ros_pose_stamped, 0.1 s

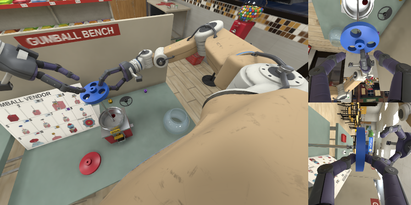R 428 -120 374, 0 100 -8, 1 8 100, 9, tips 0 -13 144, 0 13 146. L 427 -52 433, -7 -55 -83, 99 -12 -1, 55, tips 0 36 146, 0 -36 146. Base. Head -44 53. Camera 72 -54 665, 43 -42 -80, -70 -71 0
right_pose: {position: {x: 0.4277, y: -0.1202, z: 0.3738}, orientation: {x: -0.003, y: -0.734, z: -0.679, w: 0.005}}
right_gripper: {position: 0.0094}
right_thumb: {thumb_x: 0.0000, thumb_y: -0.0128, thumb_z: 0.1444}
right_index: {index_x: 0.0000, index_y: 0.0132, index_z: 0.1464}
left_pose: {position: {x: 0.4273, y: -0.0517, z: 0.4332}, orientation: {x: 0.715, y: 0.636, z: -0.219, w: 0.191}}
left_gripper: {position: 0.0554}
left_thumb: {thumb_x: 0.0000, thumb_y: 0.0363, thumb_z: 0.1462}
left_index: {index_x: 0.0000, index_y: -0.0357, index_z: 0.1464}
base: {forward: 0.0000, left: 0.0000, turn_left: 0.000}
head: {pan: -0.776, tilt: 0.926}

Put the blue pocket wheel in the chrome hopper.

right_pose: {position: {x: 0.4272, y: -0.1194, z: 0.3742}, orientation: {x: -0.004, y: -0.734, z: -0.679, w: 0.004}}
right_gripper: {position: 0.0000}
right_thumb: {thumb_x: 0.0000, thumb_y: 0.0061, thumb_z: 0.1346}
right_index: {index_x: 0.0000, index_y: -0.0188, index_z: 0.1284}
left_pose: {position: {x: 0.4268, y: -0.0517, z: 0.4321}, orientation: {x: 0.715, y: 0.636, z: -0.219, w: 0.191}}
left_thumb: {thumb_x: 0.0000, thumb_y: 0.0364, thumb_z: 0.1462}
left_index: {index_x: 0.0000, index_y: -0.0352, index_z: 0.1467}
